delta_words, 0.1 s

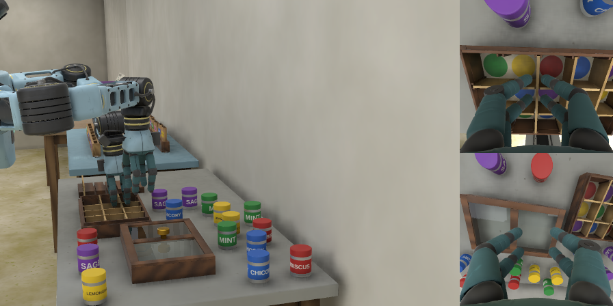R -219 341 1374, 0 100 0, -41 0 91, 41, tips 19 -29 131, 19 29 131, -19 29 131, -19 -29 131. L -317 450 1632, 7 100 1, 29 -1 -96, 13, tips 19 15 131, 19 -14 131, -19 -14 131, -19 14 131. Base. Camera 502, 0 19 98, 100 1 0

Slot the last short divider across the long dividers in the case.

R open 1t500500500i500500500m500500500r500500500 L left 12 up 34 away 19 ccw 9 open 2t500501500i500499500m500499500r500501500 B500500500
